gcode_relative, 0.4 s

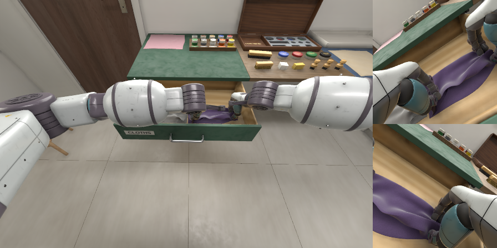R 738 -233 693, 1 0 -100, 100 -1 1, 26, tips 22 38 151, 29 82 153, 6 88 153. L 691 -35 706, -2 0 -100, -100 0 2, 0, tips 22 -66 147, 33 -72 154, 6 -69 151. Base. Camera 252 1 1224, 62 1 -79, 2 -100 0

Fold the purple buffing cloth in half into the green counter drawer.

T1 G91 G1 X0.0 Y0.5 Z0.7 A0.0 B0.0 C0.0 S31.4
T1 M100 (thumb) -0.1 -1.9 1.5
T1 M100 (index) -0.1 -0.5 1.0
T1 M100 (middle) 0.0 -2.1 1.5
